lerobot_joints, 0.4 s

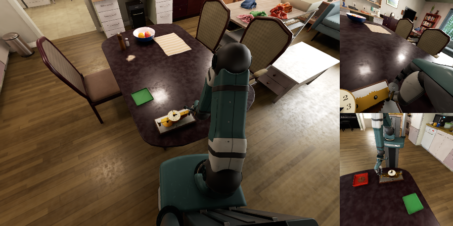R joints 6 43 135 -41 34, 520 -19 96, 23 32 -92, 84 -55 2, 10, tips 10 29 123, 15 63 126, 7 45 63. Torso joints 675. Base. Camera 10 167 863, 54 -4 -84, -8 -100 0
{"j1.pos": 6.3, "j2.pos": 42.8, "j3.pos": 134.6, "j4.pos": -41.2, "j5.pos": 34.3, "grip.pos": 10, "thumb_x.pos": 10.5, "thumb_y.pos": 29.0, "thumb_z.pos": 123.4, "index_x.pos": 15.1, "index_y.pos": 63.2, "index_z.pos": 125.6, "middle_x.pos": 6.7, "middle_y.pos": 45.0, "middle_z.pos": 63.0, "t1.pos": 675.2, "forward.pos": 0.0, "left.pos": 0.0, "turn_left.pos": 0.0}

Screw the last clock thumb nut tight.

{"j1.pos": 6.5, "j2.pos": 42.8, "j3.pos": 134.7, "j4.pos": -41.2, "j5.pos": 34.0, "grip.pos": 20, "thumb_x.pos": 10.6, "thumb_y.pos": 21.2, "thumb_z.pos": 123.5, "index_x.pos": 15.3, "index_y.pos": 71.9, "index_z.pos": 125.4, "middle_x.pos": 6.7, "middle_y.pos": 45.0, "middle_z.pos": 64.0, "t1.pos": 675.2, "forward.pos": 0.0, "left.pos": 0.0, "turn_left.pos": 0.0}
